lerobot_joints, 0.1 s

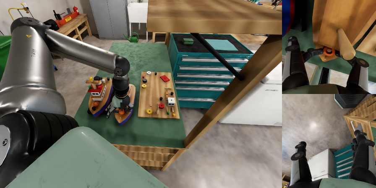R joints 1 130 10 126 -70 38 46, 378 -395 1134, 0 1 -100, 0 100 1, 126, tips 0 -75 145, 23 74 147, 0 74 147, -23 74 147. L joints 119 61 -134 131 -73 1 -73, 355 332 906, -9 7 -99, 67 -73 -12, 28, tips 0 24 129, 23 -87 141, 0 -22 131, -23 -78 145. Torso joints 741. Base. Head 33 48. Camera 119 43 1465, 56 36 -75, 54 -84 0
{"right_j1.pos": 0.7, "right_j2.pos": 130.4, "right_j3.pos": 9.6, "right_j4.pos": 125.9, "right_j5.pos": -69.9, "right_j6.pos": 37.5, "right_j7.pos": 46.1, "right_grip.pos": 100, "right_thumb_x.pos": 0.0, "right_thumb_y.pos": -75.3, "right_thumb_z.pos": 145.1, "right_index_x.pos": 23.0, "right_index_y.pos": 73.6, "right_index_z.pos": 146.7, "right_middle_x.pos": 0.0, "right_middle_y.pos": 73.6, "right_middle_z.pos": 146.7, "right_ring_x.pos": -23.0, "right_ring_y.pos": 73.6, "right_ring_z.pos": 146.7, "left_j1.pos": 118.6, "left_j2.pos": 61.2, "left_j3.pos": -134.4, "left_j4.pos": 131.3, "left_j5.pos": -73.3, "left_j6.pos": 1.0, "left_j7.pos": -73.1, "left_grip.pos": 22, "left_thumb_x.pos": 0.0, "left_thumb_y.pos": 24.3, "left_thumb_z.pos": 128.6, "left_index_x.pos": 23.0, "left_index_y.pos": -87.4, "left_index_z.pos": 141.1, "left_middle_x.pos": 0.0, "left_middle_y.pos": -21.6, "left_middle_z.pos": 131.0, "left_ring_x.pos": -23.0, "left_ring_y.pos": -77.9, "left_ring_z.pos": 144.7, "t1.pos": 740.7, "forward.pos": 0.0, "left.pos": 0.0, "turn_left.pos": 0.0, "pan.pos": 32.8, "tilt.pos": 48.2}

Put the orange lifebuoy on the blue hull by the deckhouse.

{"right_j1.pos": 0.7, "right_j2.pos": 130.5, "right_j3.pos": 9.6, "right_j4.pos": 125.8, "right_j5.pos": -69.9, "right_j6.pos": 37.5, "right_j7.pos": 46.0, "right_grip.pos": 100, "right_thumb_x.pos": 0.0, "right_thumb_y.pos": -75.3, "right_thumb_z.pos": 145.1, "right_index_x.pos": 23.0, "right_index_y.pos": 73.6, "right_index_z.pos": 146.8, "right_middle_x.pos": 0.0, "right_middle_y.pos": 73.6, "right_middle_z.pos": 146.8, "right_ring_x.pos": -23.0, "right_ring_y.pos": 73.6, "right_ring_z.pos": 146.8, "left_j1.pos": 117.6, "left_j2.pos": 61.0, "left_j3.pos": -134.6, "left_j4.pos": 131.0, "left_j5.pos": -72.5, "left_j6.pos": 0.0, "left_j7.pos": -73.2, "left_grip.pos": 11, "left_thumb_x.pos": 0.0, "left_thumb_y.pos": 19.1, "left_thumb_z.pos": 126.2, "left_index_x.pos": 23.0, "left_index_y.pos": -88.7, "left_index_z.pos": 140.5, "left_middle_x.pos": 0.0, "left_middle_y.pos": -10.5, "left_middle_z.pos": 126.0, "left_ring_x.pos": -23.0, "left_ring_y.pos": -78.1, "left_ring_z.pos": 144.7, "t1.pos": 740.6, "forward.pos": 0.0, "left.pos": 0.0, "turn_left.pos": 0.0, "pan.pos": 32.8, "tilt.pos": 48.2}
